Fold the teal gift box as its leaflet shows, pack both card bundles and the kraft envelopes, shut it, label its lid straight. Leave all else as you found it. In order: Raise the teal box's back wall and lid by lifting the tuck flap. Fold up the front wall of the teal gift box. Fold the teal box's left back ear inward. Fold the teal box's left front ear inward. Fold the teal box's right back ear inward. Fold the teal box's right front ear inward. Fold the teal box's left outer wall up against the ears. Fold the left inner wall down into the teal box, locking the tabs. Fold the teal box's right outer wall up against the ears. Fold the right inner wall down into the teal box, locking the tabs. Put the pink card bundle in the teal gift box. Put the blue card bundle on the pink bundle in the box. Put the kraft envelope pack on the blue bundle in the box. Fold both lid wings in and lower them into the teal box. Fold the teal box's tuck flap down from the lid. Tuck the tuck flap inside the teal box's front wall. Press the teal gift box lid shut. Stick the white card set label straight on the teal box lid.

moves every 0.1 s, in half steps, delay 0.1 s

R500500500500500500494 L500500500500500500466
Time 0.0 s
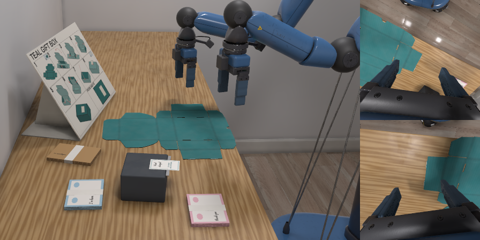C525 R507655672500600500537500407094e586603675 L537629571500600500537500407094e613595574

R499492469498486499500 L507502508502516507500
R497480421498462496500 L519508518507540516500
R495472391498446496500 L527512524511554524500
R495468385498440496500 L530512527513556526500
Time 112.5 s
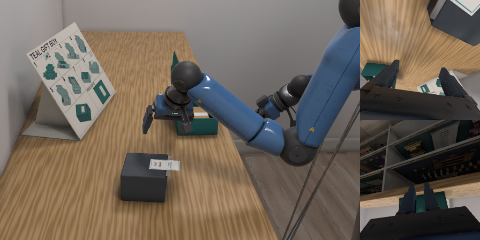C525 R556673621428569512488504401021e675616629 L491648557476585547404486476094e574637515

R500456500e500458500 L500456500e500458500
R500458500e500458500 L500460500e500458500
R500458500e500458500 L500460500e500458500
R500460500e500458500 L500458500e500458500
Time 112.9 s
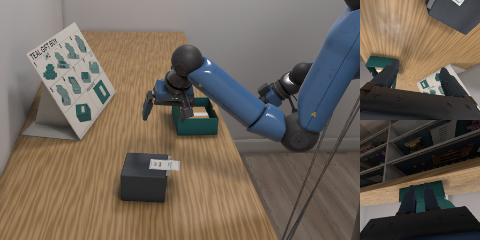C525 R556662621428569512488504401021e675604629 L490637557476585547404487476094e573625515

R500460500e500458500 L500458500e500458500
R500458500e500458500 L500458500e500458500
R500456500e502458501 L500458500e500458500
R500458500e500458500 L500458500e500458500
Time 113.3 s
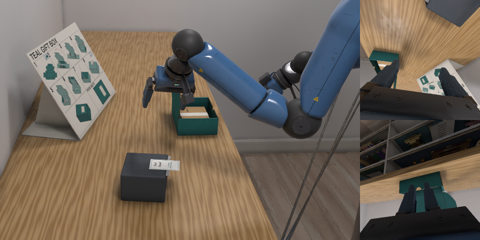C525 R556653621428569512488504401021e675595629 L490628557476585547404487476094e573616515

R500460500e500458500 L500458500e500458500
R500460500e500458500 L500460500e500458500
R500466500e500460500 L500466500e504460498
R500478500e498466499 L500478500e506468499
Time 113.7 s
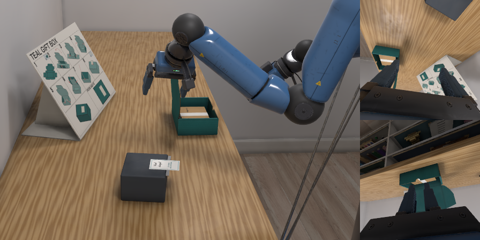C525 R556644621428569512488504401021e675586629 L490619557476585547404486476094e573607515

R500490500 L500490500
hold
hold
L500498500
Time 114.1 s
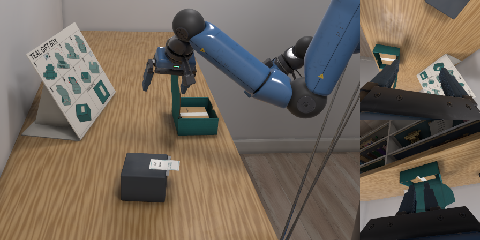C525 R556643621428569512488504401021e675584629 L490618557476585547404486476094e574605515

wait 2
B499497501
B498492504
B496485507
B495479510
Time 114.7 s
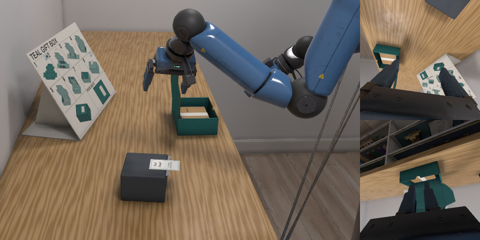C525 R556643621428569511488504401021e675584631 L491618557476585547404487475094e575605516

B493473513
B492468515
B490463517
B490460519
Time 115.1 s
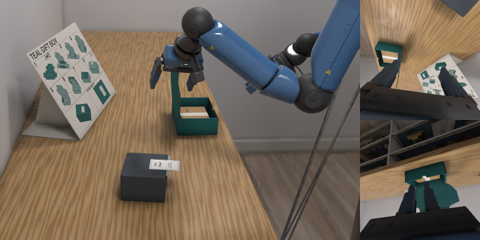C525 R559643630428569509492504400021e677584643 L496618563474585546405487472094e581605525

B489457521
B489454522
B488452523
B488451523
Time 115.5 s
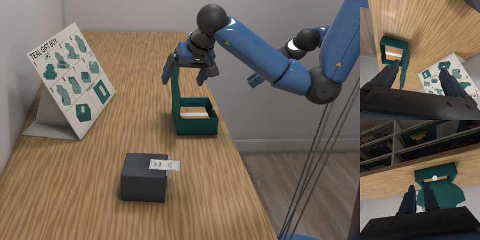C525 R562643645427569503499504400021e679584670 L504618574471585544407487465094e593605545

B488451523
B488452523
B489453523
B489456521
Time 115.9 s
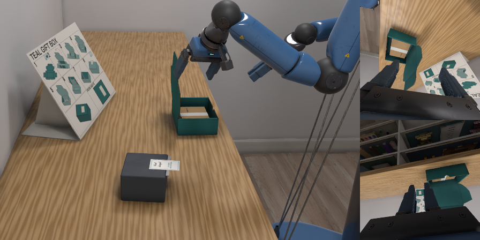C525 R565643661427569498506504400021e679584694 L512618587468585542410486459094e603605563

B490459519
B491463518
B492468516
B493473513
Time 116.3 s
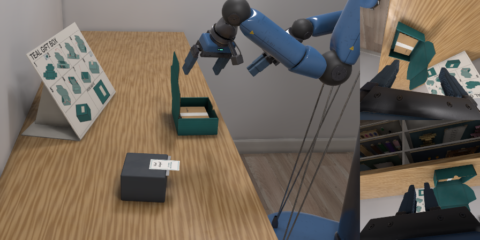C525 R566643675428569494512504401021e678584713 L517618597466585540413486453094e609605578

B494479510
B496485508
B497491505
hold
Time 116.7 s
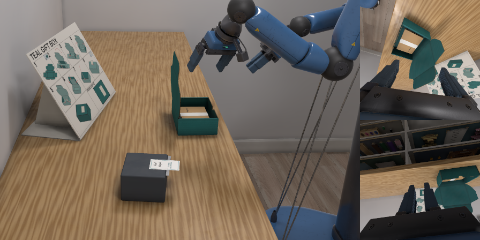C525 R566643681428569492515504401021e678584721 L520618602464585539414486451094e612605584

hold
R494498495503498500513 L497502495498502499460
R468496485513488493500 L471512485495514491460
R442492474521476486500 L446522475489526481460
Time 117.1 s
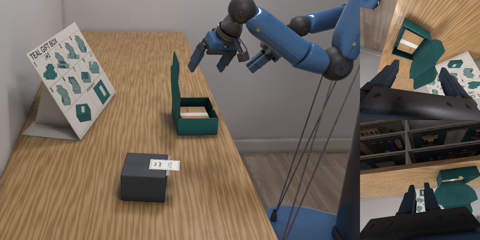C525 R566643680428569492516505401021e678585720 L520618601465585539414487451094e611605584

R424488464525466482500 L434528467486534476500
R410484459528456478500 L434532470488536477460
R404480456526448477500 L443532478489532481460
R406478458523444478500 L466530491493520489473
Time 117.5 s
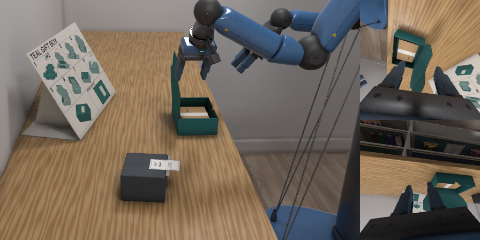C525 R547640672442580488545520413034e653602702 L505625595491593536403499477055e585592581

R408474462519442479500 L489524501497508495500
R408470467515442481500 L499512504498502499500
R406470473512440482500
R402470475509440479500 L502500501
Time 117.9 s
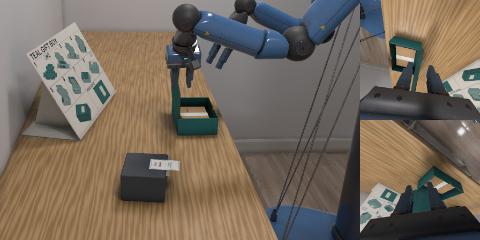C525 R529635665460589479577520439034e627608694 L502629594497594535401503483035e582590581

R400468474506440479500
R402466472502440481500
R409468473498444480500
R427482472497454482500
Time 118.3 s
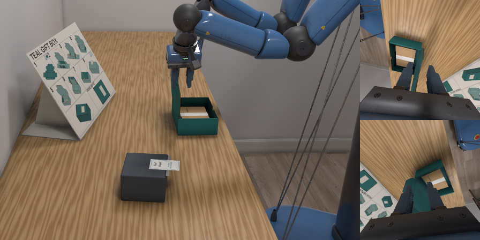C525 R505628658489595470599507487034e582598687 L502629595497594534401503483035e582591581

R450498473496468486500
R475510480496482492500
R492514488
R499510494500498500500
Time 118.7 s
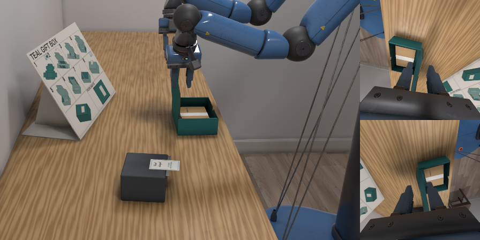C525 R495628654506594466600497508034e569590685 L502629595497594534401503483035e582591581

hold
hold
R501522493502498501500 L498520506500504500500
R500542484502494501488 L496542515499506502488
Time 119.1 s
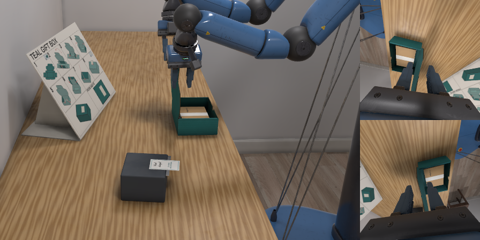C525 R495629653506594466600497509034e569590685 L503629595497594534401503483035e582591581

R500544484 L497542516
R502530488499500502466 L498530512500502500466
R502516494 L499516507
L500504503
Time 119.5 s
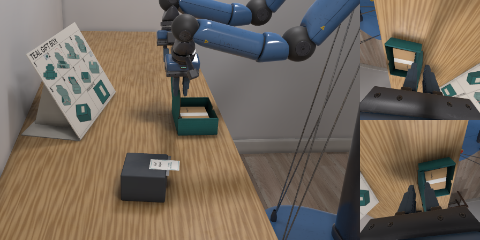C525 R495638650506594467599498511009e570591684 L502638598498594534401503487003e583591583

hold
R501498498500504500500 L502500501500496500500
R506498499500520500500 L504500501500478500500
R508498499500538503500 L509500502499460502500
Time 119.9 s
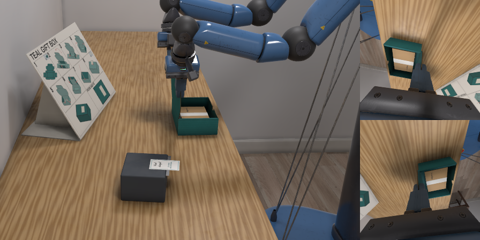C525 R496638650505594467600498510001e571591684 L502638598497594534401502485001e583591583

R513498500500548503500 L513500503499454502500
R514498498499550504500 L515500504499452504500
R514500498498550506500 L513500506499450504500
R515500497498548506500 L513502506501450506500
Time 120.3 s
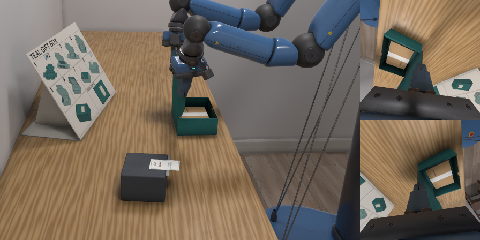C525 R498638650490594467596500472001e582598685 L504638598482594530413500450001e594598584

R514500496498548506500 L512502507499452507500
R514500496497548507500 L514502508501452508500
R515502494495548509500 L514502508502452510500
R517502495496548512500 L515502510502454510500
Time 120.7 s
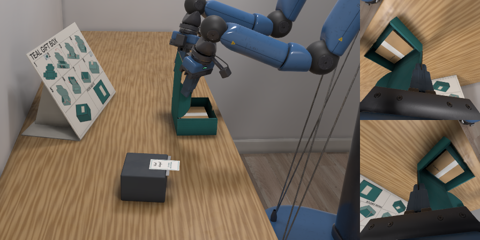C525 R501638649474593472580504440001e593603685 L507638600467592521438496422001e606603587

R517502495493548512500 L515504510503454512500
R515504494492546514500 L515504510504454514500
R516504493492546514500 L514506508504454514500
R516504493489546514500 L512506510506454515500
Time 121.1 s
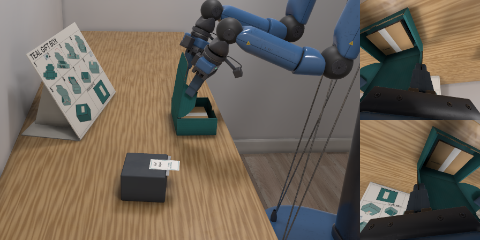C525 R505639648457588481553507415001e604606686 L510639602453588509469493405001e617606588

R515506494487544516500 L512506510507456516500
R515508494486544517500 L515508510509458518500
R519510495484540523500 L518510509510460523500
R522514498485534529500 L519514508509464530500
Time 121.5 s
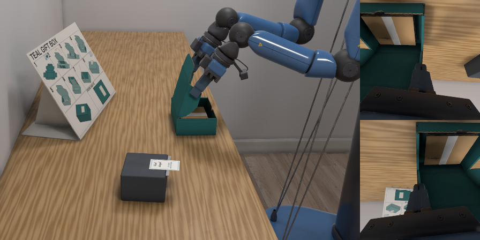C525 R508640646441580490521503402001e614608688 L513641604440580497502497400001e627608588

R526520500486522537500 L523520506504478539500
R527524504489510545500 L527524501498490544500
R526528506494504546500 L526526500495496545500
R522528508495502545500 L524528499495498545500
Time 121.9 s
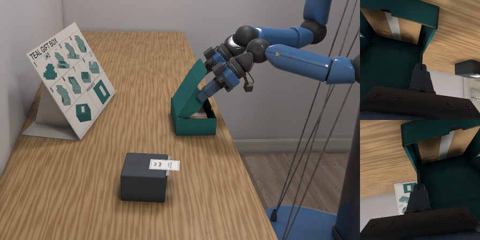C525 R513645646419559493507497400001e628608696 L518645606419558489516503401001e642608584

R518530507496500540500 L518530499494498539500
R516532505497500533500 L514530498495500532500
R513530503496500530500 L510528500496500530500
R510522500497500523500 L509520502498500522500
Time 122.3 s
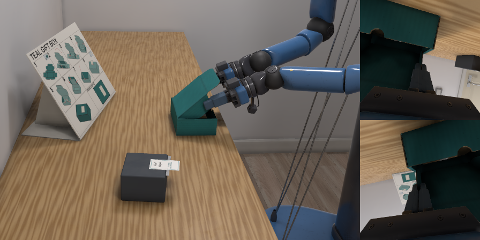C525 R517651647406533491508496400005e631607700 L522651606406533487515504401001e646607581

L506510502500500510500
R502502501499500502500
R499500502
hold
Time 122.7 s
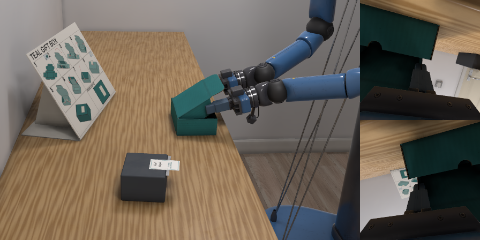C525 R518653646404526490509496401001e631607700 L523653606404525487515504401001e645607581

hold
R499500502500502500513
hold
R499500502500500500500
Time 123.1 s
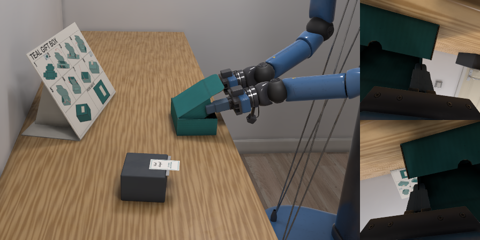C525 R518653646404526490509496400001e631607700 L523653606404525487515504401001e645607581

hold
hold
hold
R514496501
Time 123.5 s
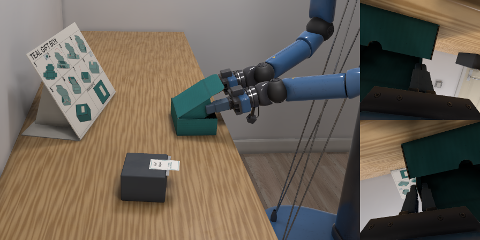C525 R518653647404526490509496400014e631607700 L523653606404525487515504401001e646607581

R542488503
R543482514499500494500
R513478531498498486500
R487474541498496480500
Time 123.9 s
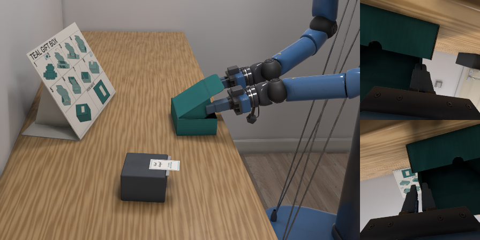C525 R524650650405531490509495401014e638606705 L523653606404525487515504401001e645607581

R478474537498494478486
R478482518496494476500
R478488502497494475500
R478490498496492473500
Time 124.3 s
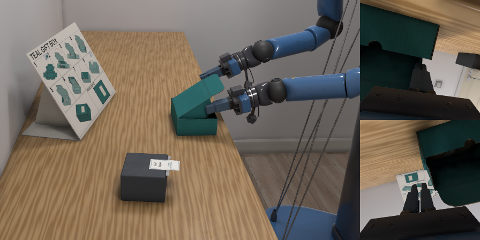C525 R520645655413547485512490401000e640606702 L523653606404525487515504401001e646607581

R478492498497492472500
R470490496496492461500
R459484493491488447500
R457486473490484438500
